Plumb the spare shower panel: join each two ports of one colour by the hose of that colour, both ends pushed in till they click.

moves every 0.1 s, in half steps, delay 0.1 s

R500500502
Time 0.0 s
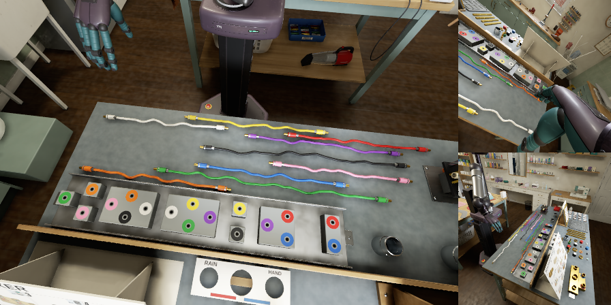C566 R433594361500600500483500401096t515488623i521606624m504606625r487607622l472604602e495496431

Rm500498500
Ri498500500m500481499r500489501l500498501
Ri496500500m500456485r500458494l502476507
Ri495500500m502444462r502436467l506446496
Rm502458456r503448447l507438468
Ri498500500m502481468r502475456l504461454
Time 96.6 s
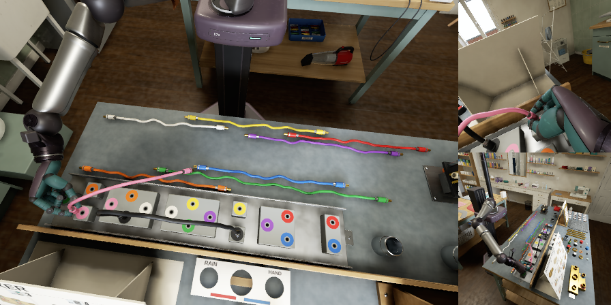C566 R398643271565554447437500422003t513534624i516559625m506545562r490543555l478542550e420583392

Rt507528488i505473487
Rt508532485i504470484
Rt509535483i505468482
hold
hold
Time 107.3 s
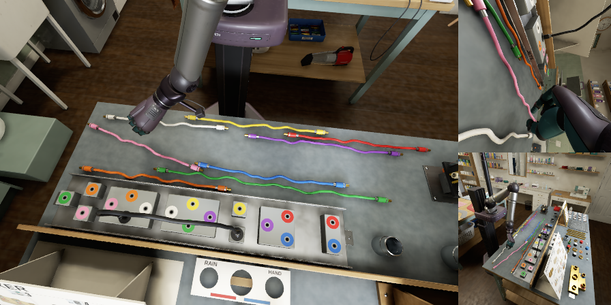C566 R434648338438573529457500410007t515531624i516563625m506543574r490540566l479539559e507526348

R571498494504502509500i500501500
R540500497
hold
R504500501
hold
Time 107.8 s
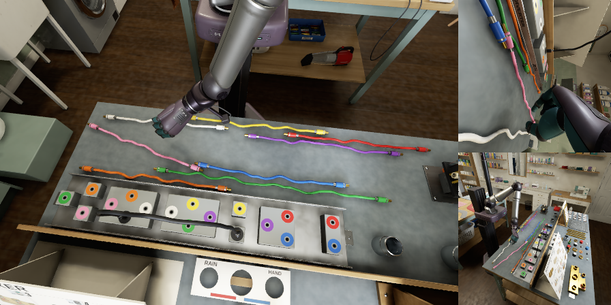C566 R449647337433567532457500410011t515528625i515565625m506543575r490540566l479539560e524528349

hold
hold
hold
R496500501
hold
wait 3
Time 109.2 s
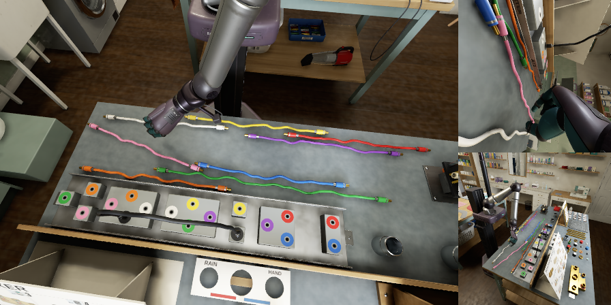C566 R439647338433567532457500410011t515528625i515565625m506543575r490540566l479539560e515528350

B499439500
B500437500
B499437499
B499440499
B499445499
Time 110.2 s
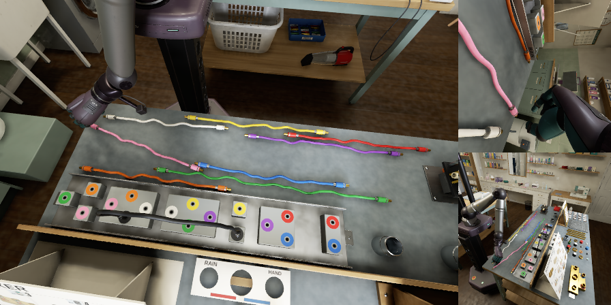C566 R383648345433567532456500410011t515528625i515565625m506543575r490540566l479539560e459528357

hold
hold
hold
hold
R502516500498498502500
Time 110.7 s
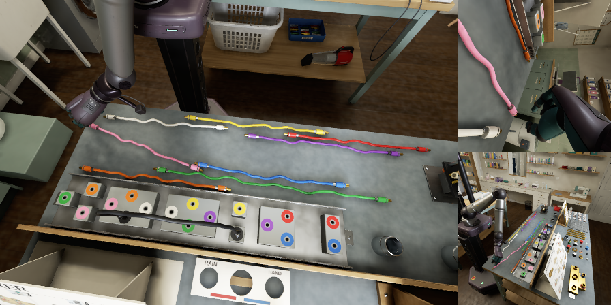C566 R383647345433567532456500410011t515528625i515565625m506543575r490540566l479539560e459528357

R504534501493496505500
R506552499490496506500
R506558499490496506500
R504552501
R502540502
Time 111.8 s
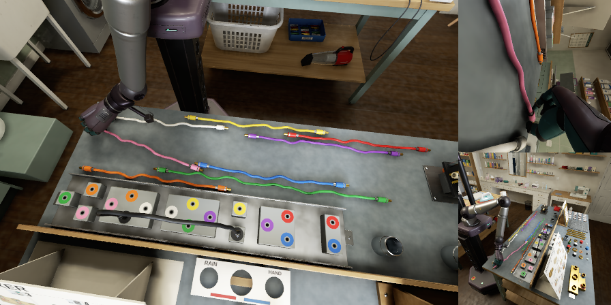C566 R384660345430566527459493409011t514528624i515565625m506543575r490540566l479539560e460543350

Rt501506500i500495500
Rt501505500i501494500
Rt501506498i501493498m500500499r500500499l500500499
Rt502518493i503482493m500500497r500500497l500500498
Rt503522491i504478490l501500497
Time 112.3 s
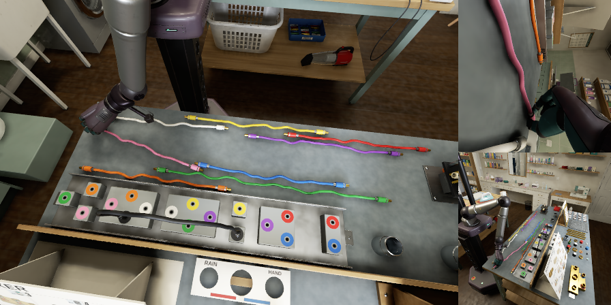C566 R384660345430566527459493409003t514533625i516560626m506543575r490540566l479539560e460543350

Rt502515495i502487495m500500497r500500497
Rm500500497r500500497l501501497
Rt502515495i500486494m500500497r500500497
Rt502513496i501487495m500500497r500500497l500500498
Rm500500497r500500497l500500498
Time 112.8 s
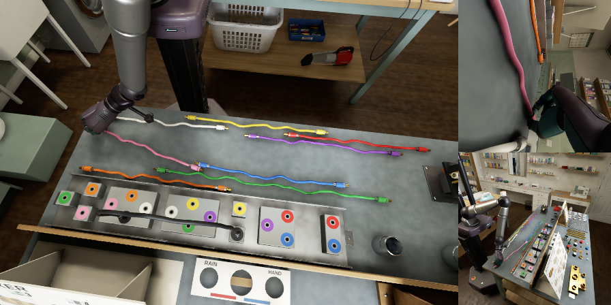C566 R384660345430566527459493409002t514534624i516559625m506544570r490540561l479540555e460543350

Rm500500497l500500498
hold
Rm500500497r500501498l500501498
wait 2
R496472501t502516495i502485495m500501498r499501499l500501499
R489446495i503484494
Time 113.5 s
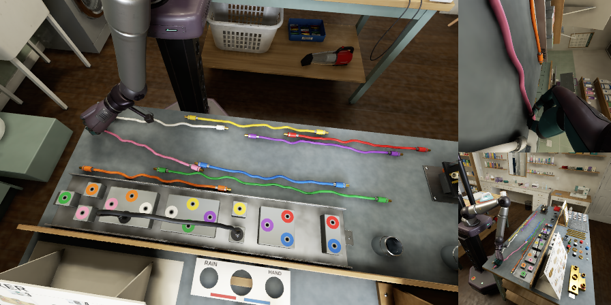C566 R384660345430566527459493409002t515534624i516559625m506544565r491541557l479541552e460543350

R463426483r499501499
R433424468t502516494r500502499
R404438453498498498500
R390454444495494493500
R385466445489486483500
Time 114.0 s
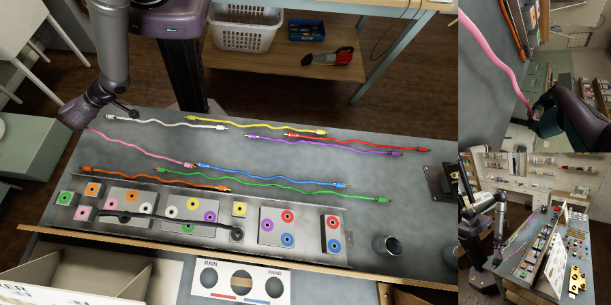C566 R375647339430566527459493409003t515534624i516559625m506545563r490543556l478542551e454531355

R388470450482478471500t503520493i503481492
R400472452478474462500t504524491i504477490
R415474452475472457500t504527489i504474488
R445478444475472457500t505530486i506471485
R477480437473474455500t505533484i507468483
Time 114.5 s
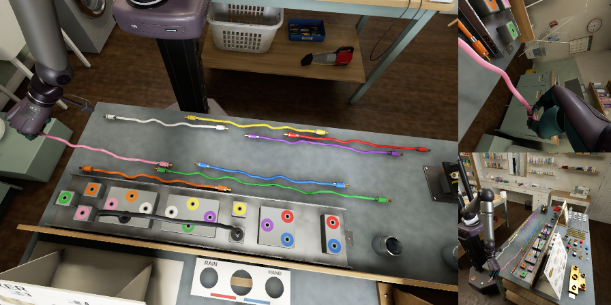C566 R353642327443581509471490405002t515535624i516559625m506545563r490543556l478542551e420520362

R511484435474478453500t505535482i507467481
R532488440474484451500
R546492443477490450500
R552496444479494448500
R554496445480500446500
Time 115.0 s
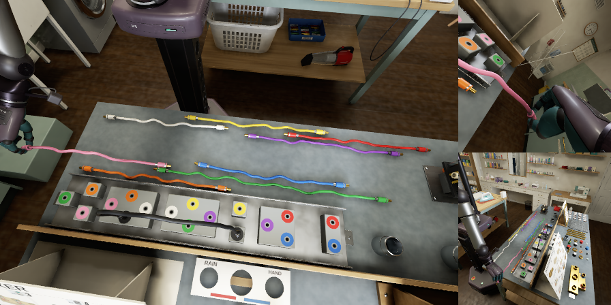C566 R354640313473596488480482404001t514535624i516559625m506545563r490543556l478542551e391516381

R553496447482504445500
R553496447484508443500
R552496444484510443500
R552496444486512445500
R554498443488512446500
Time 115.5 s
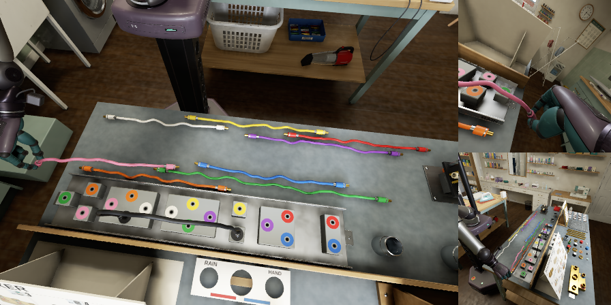C566 R367640301512596476469481407001t514535624i516559625m506545563r490543556l478542551e371528396

R556498443488512446500t506531485i506469484
R559500440490514446500t505524490i504476489m500501499r500501499l500500499
R562500436492514445500t505516495i503484494
R569502432492512447500t504515495
R575504425493512451500t506515495
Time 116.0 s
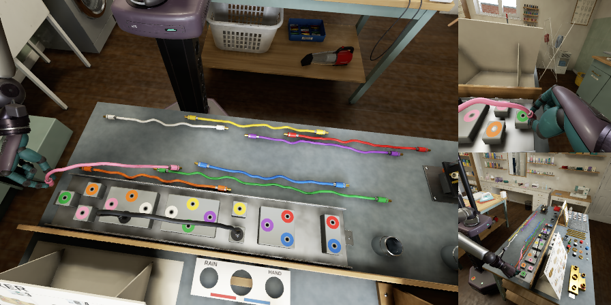C566 R380639287545583466454489412002t513535624i519559625m506546562r490543555l478542550e359548400

R579504424495510460500t506516494
R571508434498506475500
R554514451
R531510472t506519493i501483493m500499501r500500501l500500501
hold
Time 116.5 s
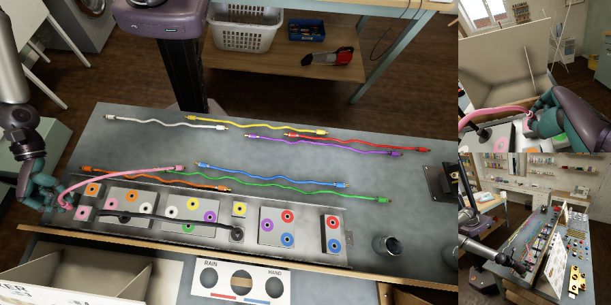C566 R395641272563567461447500415003t513534624i517559625m506546562r490544555l478542550e360562390

Rt507522492i503480492
Rt507526489i504477489
R502498502t507529487i505473487
Rt507528488i502474488
Rt507519493i499482492m500501499r499500499l501500499
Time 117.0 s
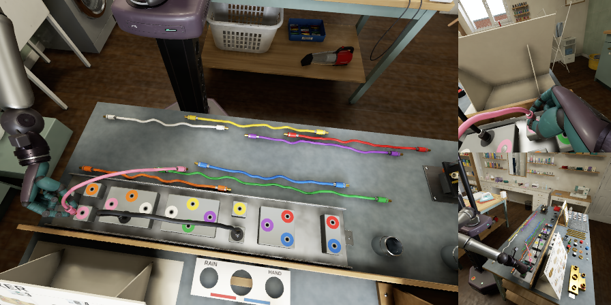C566 R397642270563567461447500415002t513535624i520558625m506545563r490544556l478542551e361562388

R504498501t508520493
R506498501t508519493i502484494
Rt507523491i503481492
Rt506527489i504478490
Rt506530487i505474488
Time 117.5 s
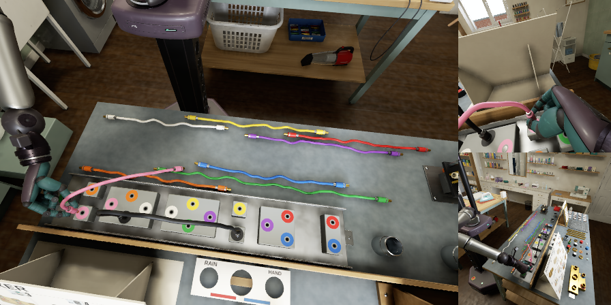C566 R398642270563567461447500415003t516534624i516559625m506546562r489543555l478542550e361562388

Rt506533484i506471485m500499501l500500501
Rt506527488i503475488
Rt506526489i503477490
Rt506527488i504476489
hold
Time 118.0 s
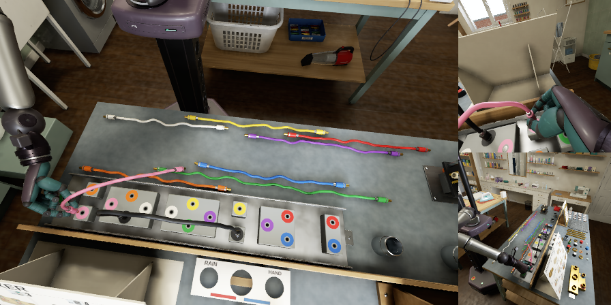C566 R398642270563567461447500415002t515534624i517559625m506545563r489543555l478542551e361562388

Rt505519493i500483493m500501499l500500499
Rt506520492i501482492
Rt506524490i503478490l501500500
Rt506528488i505475489
Rt506531486i506472487m500499501
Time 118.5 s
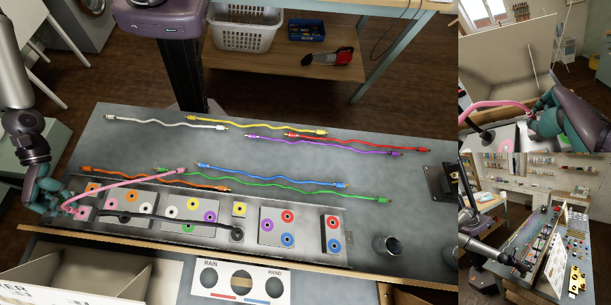C566 R398642270563567461447500415003t516534624i516559625m506546562r489543555l477542550e361562388

Rt507536482i507468483
R503502503
R505508503
R507512504
R506512501
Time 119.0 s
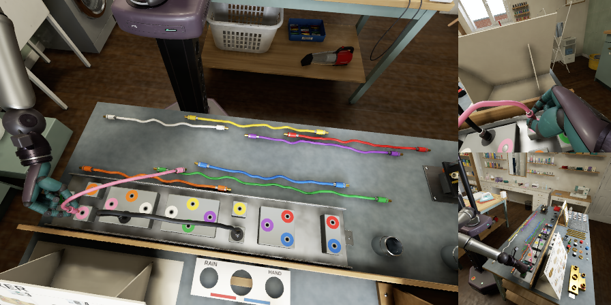C566 R398642270563567461447500415002t516535624i516559625m506545563r489543555l478542551e361562388

R504510501
R502508502
R502508502
R502508502
R502508502t505532484i506471485
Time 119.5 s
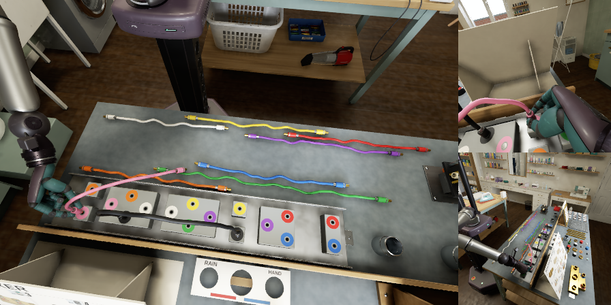C566 R398645270563567461447500415002t516535624i516559625m506545563r489543555l478542551e361564387

R502506502t506535482i507468483
R502506502t505535482
hold
hold
hold
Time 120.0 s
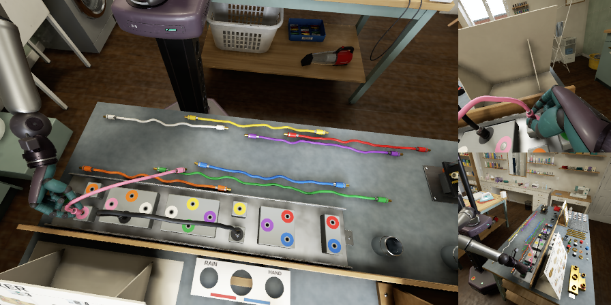C566 R398645270563567460447500415002t517535624i516559625m506545563r489543555l478542551e361566387

R503498505
R503490505
R503484503
R502482502
R502486502t503528487i505473487m500501499
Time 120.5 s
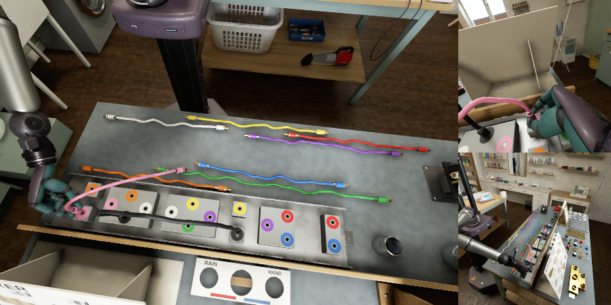C566 R398645270563567461447500415002t516535624i516559625m506545563r489543555l478542551e361564387

Rt502520492i503481492l500500499
Rt502516495i502485495
hold
Rt504517494l501500501
hold
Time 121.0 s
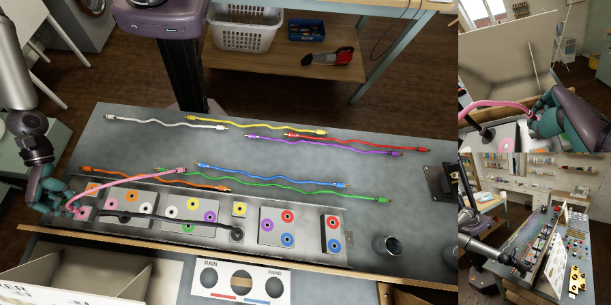C566 R398643271563567461447500415003t514534624i516559625m506546562r489543555l478542550e361563387

hold
R505500497
R507502495
R507504495
R504508499
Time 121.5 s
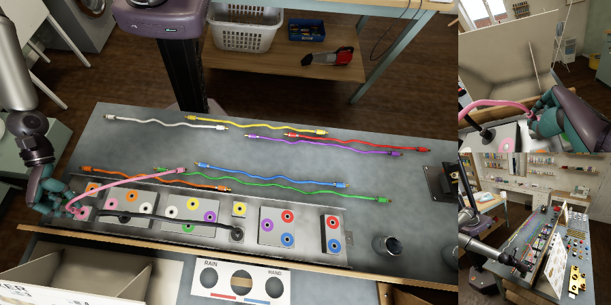C566 R399643270563567461447500415003t514534624i516559625m506546562r489544555l478542551e361563387

R502510500
R502510502
R502508502
R502506502
hold
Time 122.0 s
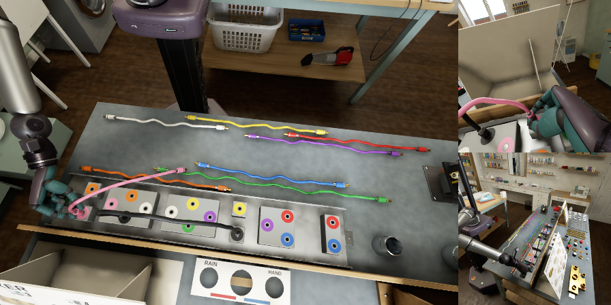C566 R399645270563567461447500415003t515534624i516559625m506546562r489544555l478542551e362565386

hold
Rt503518493i503482493m500500501
Rt503522492i504479491
Rt504525490i505475489
Rt505530486i506471485
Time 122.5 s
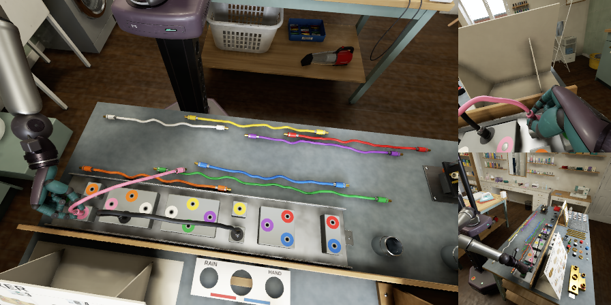C566 R399646270563567461447500415003t515534624i516559625m506545562r489544555l478542551e361565386

R497504505t505534484i506468483
R494508507t505535482i507467482
R494510509t505532485i506470485
R496512507t505535482i507467482
hold
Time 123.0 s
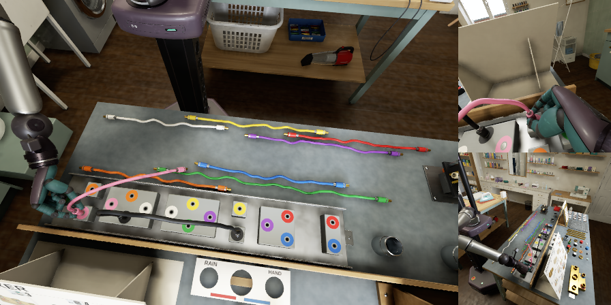C566 R399646270563567461447500415002t516535624i516559625m506545562r489544555l478542551e361566387

hold
hold
R501510504
hold
R501506504
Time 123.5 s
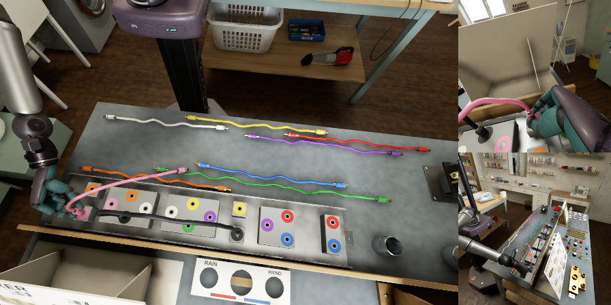C566 R398647270563567460447499415002t516535624i516559625m506545562r489544555l478542551e361567387

R501494504
R501480504
R499472504
R499468504
hold
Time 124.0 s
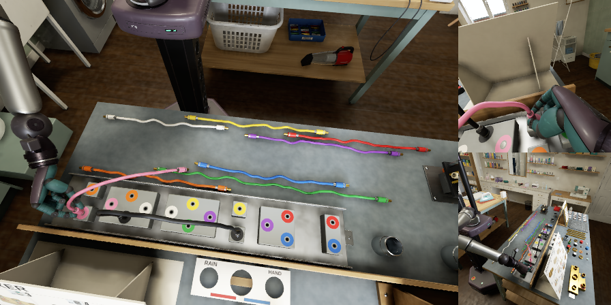C566 R399646270563567461447500415002t514535624i516559625m506545562r489544555l478542551e361565387

Rt505530486i506471485
Rt504523491i504478490m500500499
Rt504516494i503484493
Rt504515495i502484494
Rt506516495
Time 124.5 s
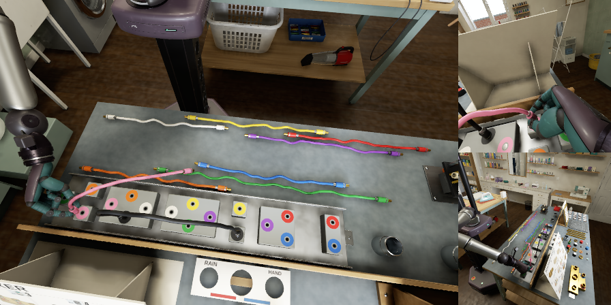C566 R398643271563567461447500415002t512535624i519559625m506546562r489544555l478542551e361563388

Rt507519493i502482493m500500501
Rt507517494i502485494
hold
Rt507519493i501483493
Rt507522492i502481492
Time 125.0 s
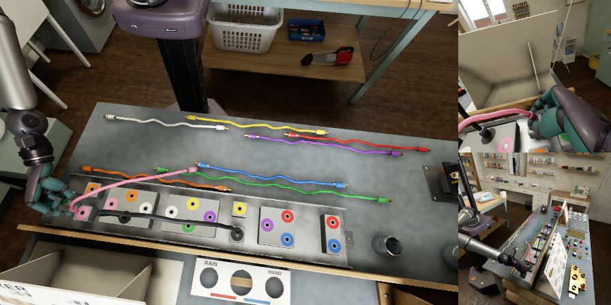C566 R398643271563567461447500415003t512534624i517559625m507545562r489544555l478542551e361563388

Rt508526490i504478490
Rt508529487i505475488
Rt509532485i506471486
Rt509536482i507468483
hold
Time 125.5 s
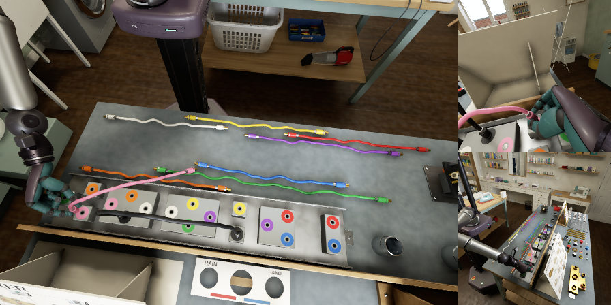C566 R398643271563567461447500415002t513534624i516558625m507545562r489544555l478542551e361563388

R502498502499500496500
R503496503496500491500
R503496505492500488500t509532485i506470485
R505498505489500483500t508525490i504477490m500500499
R505498505489500483500t508518494i503484494l500500499
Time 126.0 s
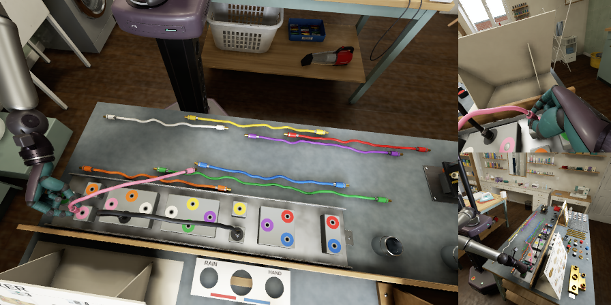C566 R399643271566564460447500415002t513535624i516559625m507545562r489544555l478542551e359567390

R505498505489500483500t507517494i502485494
Rt506519493i500483493l501500500
Rt506523491i502480491m500500501l501500501
R502498502498500498500t507526489i504477490
Rt507530487i505474488
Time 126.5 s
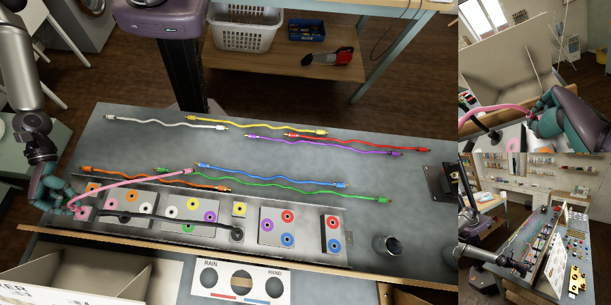C566 R399642271571555456447500415003t515534624i516559625m507545562r489543555l478542550e356580396

Rt507533484i506471485
Rt508536482i507468483
hold
hold
Rt507535482
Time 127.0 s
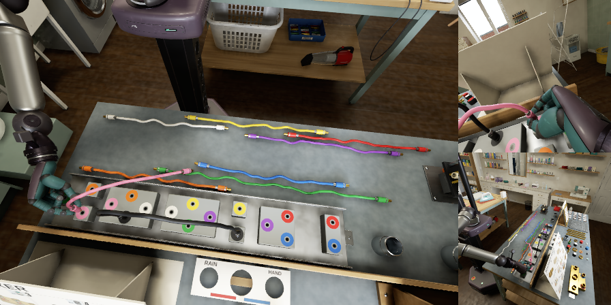C566 R399642271572554456447500415002t515535624i516559625m507545562r489544555l478542551e356581397

hold
hold
hold
hold
R498504498
R497510495
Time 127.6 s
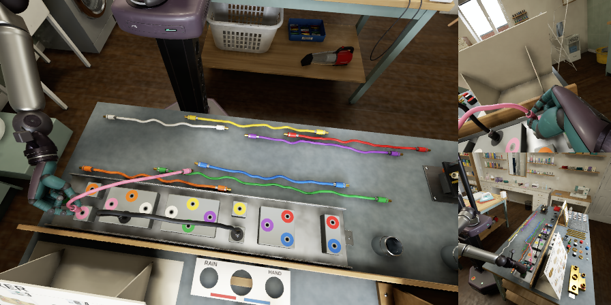C566 R399642271572554456447500415002t515535624i516559625m507545562r489544555l478542551e356581397

R499512496
R500512498
R500510500
R502510500
R502508502
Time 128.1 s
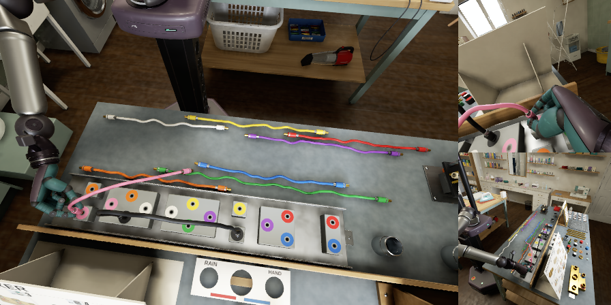C566 R399645270572554456447500415002t515535624i516559625m507545562r489544555l478542551e357584396

R502506502
hold
hold
hold
R497504503
R495506505
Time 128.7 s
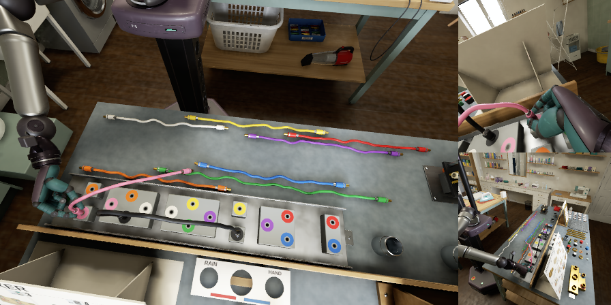C566 R399646270572554456447500415002t515535624i516559625m507545562r489544555l478542551e357586396

R495510505
R499512506
R501512504
hold
hold
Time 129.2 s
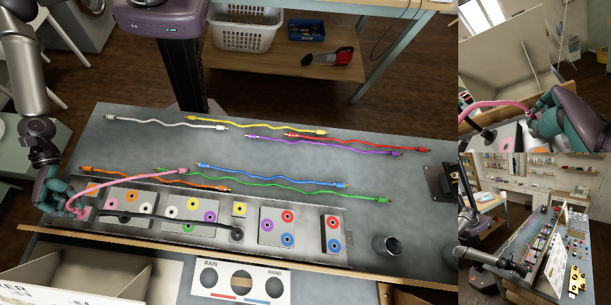C566 R398647271572554455447500415002t517535624i516559625m507545562r489544555l478542551e357588397

hold
R503514505t504535482i507467482
R503520507
R503524507
R502524509i507466481
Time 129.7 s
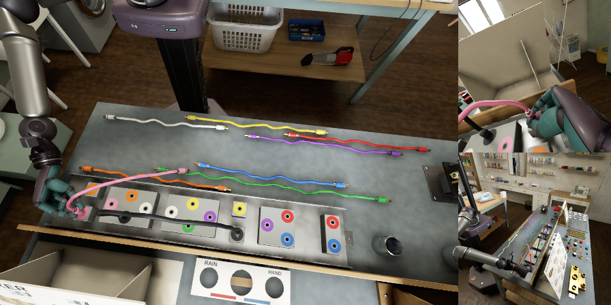C566 R398648271572554455447500415002t517535624i516559625m507545562r489544555l478542551e357589397

R505528507502500500500
R505532507t503536482
R505532507
hold
hold
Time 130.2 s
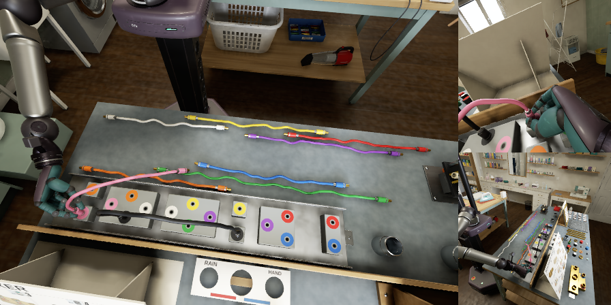C566 R398649271571554454447498415002t519535624i517559625m507545562r490544555l479542550e357590398

hold
R505530503
hold
R505532503
R505534503
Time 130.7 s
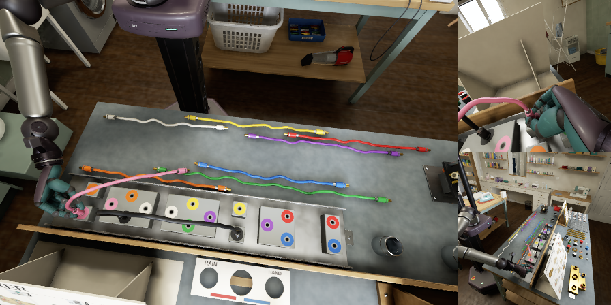C566 R398649271570554454447498415002t519535624i517559625m507545562r490544555l479542550e357590397

hold
hold
R505516503
R504500501t499528488i504473487
R504492501t499510497i501490497l500500501
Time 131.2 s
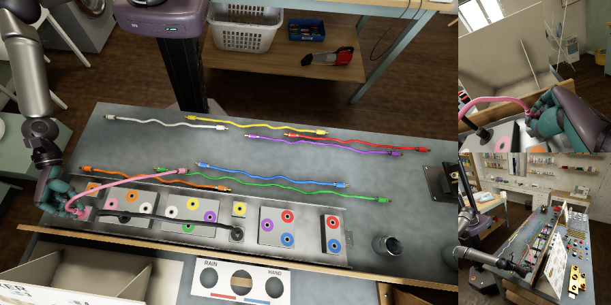C566 R398649271570555455447498416002t520535624i517559625m507545562r490543555l479542550e357589397

R502486500t501499500i500501500l501500500
R502486502t501497500i499503500l501500500
R502488502500500500500t502497500i500504500
R502486502505500507500t501498499
R504484501509500514500i500501500
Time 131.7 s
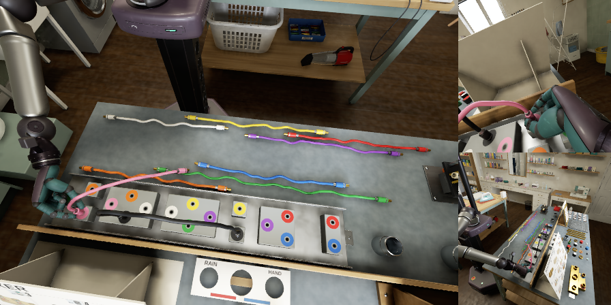C566 R398647270571555456447500415007t520531624i516562625m507545563r489543555l479542550e357586397

R504480499512500519500
R504480499512500519500
R504480499514500522500t500499500m500499502r500499501l500499501
R504480499514500522500t497499501i499501500m500499505r501497503l500499503
Rt496499501m500499506r500498506l501498506
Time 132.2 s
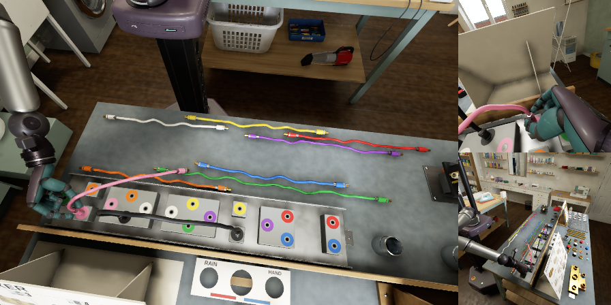C566 R398644270564566461447500415009t520530624i516563625m507545563r490543556l479542550e360565388

Rm500499504r500499504l501499505
Rt498500500m500498505r500501505l500499503
R500498502r500499505l500500502
Rt499500500m500499504
Rt499505500i500496500m499501504r500499503l500500504
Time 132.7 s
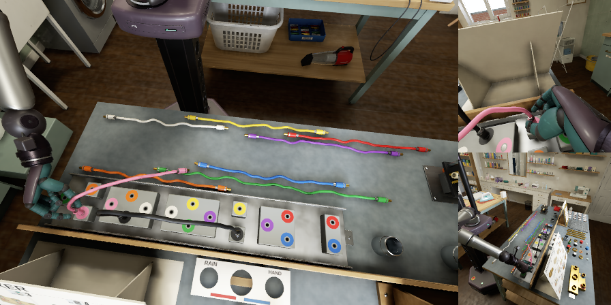C566 R398643270559572463447500415009t516529624i515564625m507542571r490541563l479540556e365555383

R503500503
R505500503t499505500i500496500
Rt500505500i501495500m500501500
Rt500505500
Rt500499500i500495500
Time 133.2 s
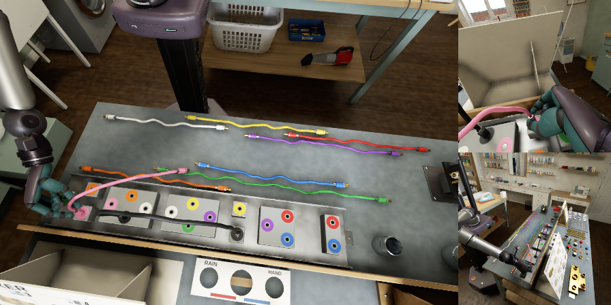C566 R399643270559572463447500415002t515534625i516560625m506543574r490540566l478540560e365555383

Rt500502500i500499500
Rt501516494i502486494m500500499r500500499l501500499
Rt503530487i505475487m500500497r500500497l501500497
R500500502t503530487i505473487
R496502501i505473487m500500497r500500497
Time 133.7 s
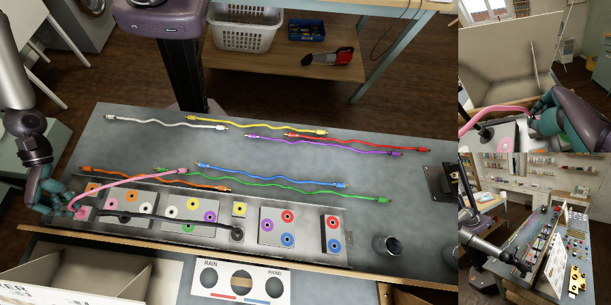C566 R399643270559572463447500415000t515537624i516556625m506544573r490540565l479540559e365555383

R496508501t503529487m500500497r500500497l501500498
R498516502m500500497l501500498
R500520502t504533484i506470483m500500497r500500497l500500498
R500526502t504536482i506467481m500500497r500500497l500500498
R500532502t504538480i507465479m500500497l500500498
